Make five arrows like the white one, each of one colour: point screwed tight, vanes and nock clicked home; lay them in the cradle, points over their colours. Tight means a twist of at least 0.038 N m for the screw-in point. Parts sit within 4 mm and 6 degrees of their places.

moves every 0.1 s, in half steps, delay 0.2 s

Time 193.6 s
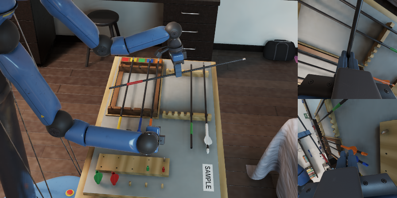C537 R513777551517554582492584446008e425737520 L540768644515599496510495401008e453726640

R509472511538504494500 L500498500512582497500
R509472511538502494500 L500498500512582497500
R509472509536502494500 L500500500514582496500
R507476509532504496500 L500500500514580496500
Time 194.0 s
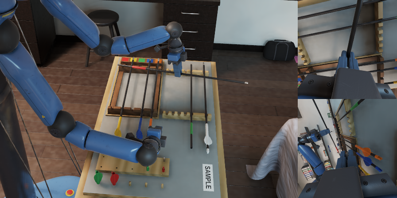C537 R515771553522528594496596472008e427736518 L540768644514599496449504414008e453726640

R505480507528502497500 L498500500512580497500
R503486506518500496500 L498498500512580497500
R501494506 L500498500512578497500
R501498506502500500500 L500500500510568499500
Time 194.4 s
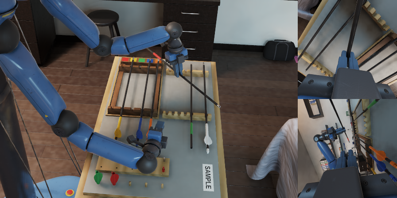C537 R517766555524503597499600497008e431734517 L540768644515599497409512461008e453726640

R500498504 L498500500508554499500
R500498504 L498498500506538497500
R500500504 L500498500504524500500
R500500504 L500500500502512500500
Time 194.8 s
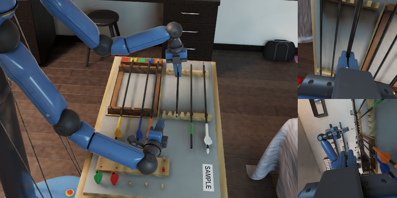C537 R517765556524500597500600500008e432733517 L540768644514599496402515512008e453726640

R500500504
R500498504
R500498504
R500500504
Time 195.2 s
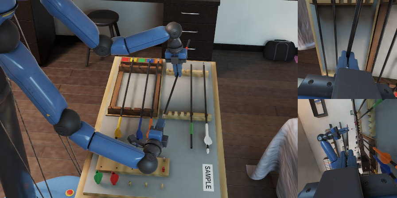C537 R518765557524500597500600500008e432733518 L540768644515599497404515524008e453726640

hold
R500498502
R500498502
hold
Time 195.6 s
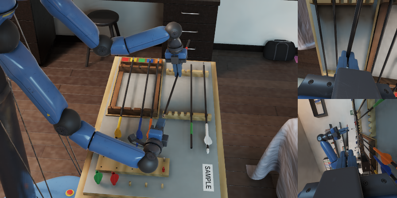C537 R518765558524500597500600500008e432733518 L540768644515599497404515524008e453726640

hold
hold
R500500502497500494500
R500500504497500488500
R503500508496500484500
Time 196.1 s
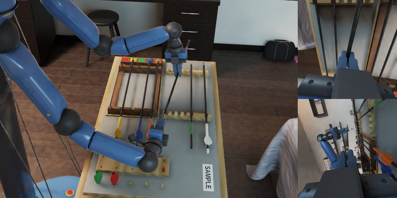C537 R518765558524500597500600500008e432733518 L540768644515599497404515524008e453726640

R503498508496500480500
R503498508496500482500
R501500506496500484500
R501500506495500478500
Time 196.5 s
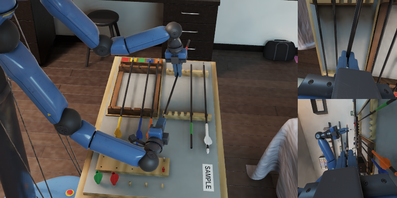C537 R519765559524500597512599497008e433733518 L540768644515599497404515524008e453726640

R501498508493500471500
R503498510492500467500
R501500510492500465500
R501500508492500469500
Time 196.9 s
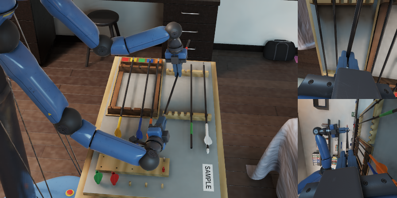C537 R519765561524500597529596493008e433733519 L540768644515599497404515524008e453726640

R501500508493500475500
R501498508496500484500
R501498506499500492500
hold
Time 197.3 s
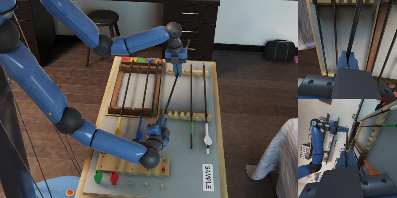C537 R519765563524500597550586487008e433733520 L540768644515599497404515524008e453726640

R500500504501500508500
R500500504511500545500
R498500504520500586500
R498498502524500604500
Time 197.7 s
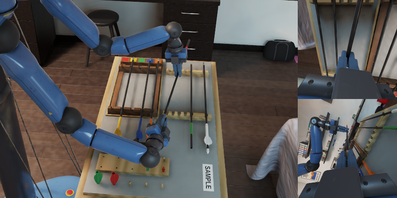C537 R520765563524500597553584487008e433733520 L540768644515599497404515523008e453726640

R498500500525500608500
R498500498525500608500
R498500498525500608500
R498500496525500608500
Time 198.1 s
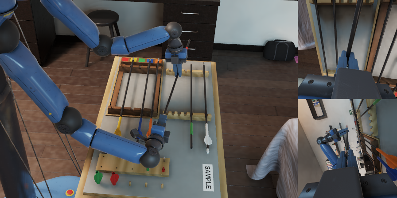C537 R519765563524500597483598504008e433733520 L540768644515599497404515524008e453726640

R498498496524500606500
R500498496524500606500
R500500498524500606500 L500498502
R500500498524500606500
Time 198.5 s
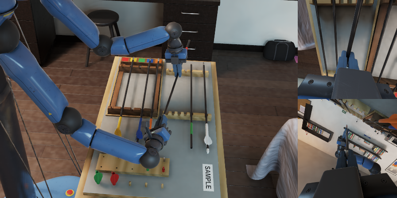C537 R519765563524500597417553520008e433733520 L540768644515599496404515524008e453726640

R498498498525502608500
R498498498524502606500
R500500498526500606500
R500500498526500606500
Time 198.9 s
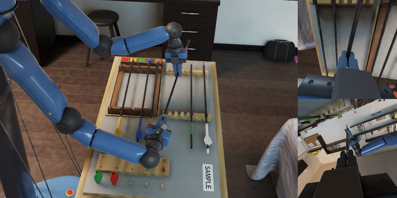C537 R519765563524501597407472523008e433733520 L540768644515599496404515524008e453726640

R500498498524500606500
R500500498524500606500
R500500498524500598500
R500498498513500561500
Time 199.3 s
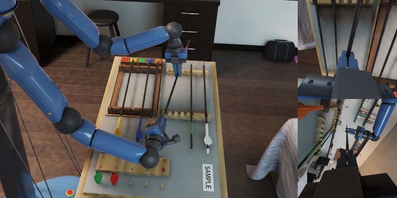C537 R519765563524500597448415513008e433733520 L540768644515599497404515523008e453726640

R498498498505500522500
hold
R500500498
hold
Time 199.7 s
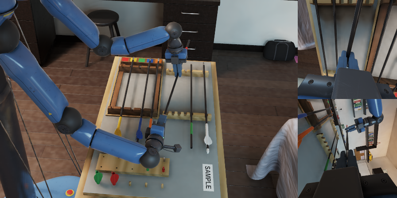C537 R519765563524500597503400499008e433733520 L540768644515599497404515523008e453726640

hold
R500500496500500500511
hold
hold
hold
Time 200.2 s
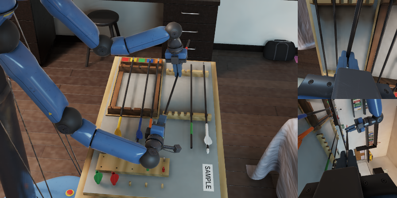C537 R519765563524500597504400499008e433733520 L540768644515599497404515523008e453726640

hold
hold
R498498502497500492500
R498498502489500455500
